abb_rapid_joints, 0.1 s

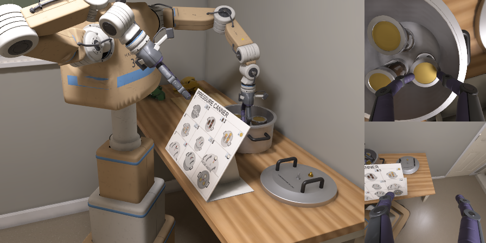R joints 17 107 23 142 -64 17 -142, 343 -340 467, 62 26 -74, 47 -88 8, 126, tips 0 -74 146, 0 74 147. L joints 94 24 -127 78 -55 10 -101, 437 273 120, 0 0 -100, 39 -92 0, 45, tips 0 32 145, 0 -30 143. Torso joints 657. Base. Camera 646 -1271 801, -28 87 -40, 95 31 1
T_ROB_R: MoveAbsJ [16.9,107.2,23.4,141.6,-63.7,16.7,-142.3], vmax, fine, tool0;
T_ROB_R: g_MoveTo 126.1;
T_ROB_R: Set_thumb [0.0,-74.4,146.1];
T_ROB_R: Set_index [0.0,73.7,146.7];
T_ROB_L: MoveAbsJ [93.8,24.0,-127.4,78.3,-55.0,10.1,-100.9], vmax, fine, tool0;
T_ROB_L: g_MoveTo 45.1;
T_ROB_L: Set_thumb [0.0,31.9,145.2];
T_ROB_L: Set_index [0.0,-29.8,143.3];
Set_torso [657.1];
Set_base [0.0,0.0,0.0];

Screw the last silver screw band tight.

T_ROB_R: MoveAbsJ [16.5,107.6,23.5,141.4,-63.3,16.8,-142.3], vmax, fine, tool0;
T_ROB_L: MoveAbsJ [91.6,24.2,-127.0,77.2,-53.9,8.9,-116.1], vmax, fine, tool0;
T_ROB_L: g_MoveTo 29.9;
T_ROB_L: Set_thumb [0.0,26.6,144.5];
T_ROB_L: Set_index [0.0,-21.3,144.8];
Set_torso [656.0];
